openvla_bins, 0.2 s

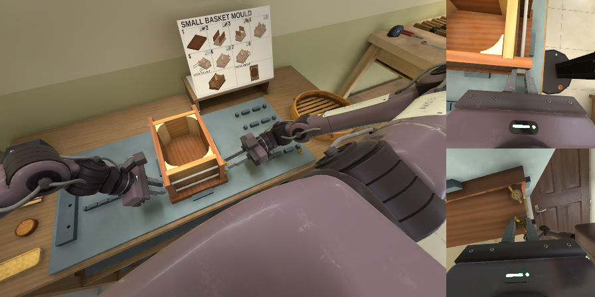R 20 46 583, -88 47 0, 36 69 -62, 21. L -194 124 530, 46 31 83, 40 76 -51, 16. Base. Head -35 56. Camera 637, 0 -56 -83

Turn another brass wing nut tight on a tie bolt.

128 128 128 163 109 128 108 128 128 128 128 128 128 0 128 128 128 128 128
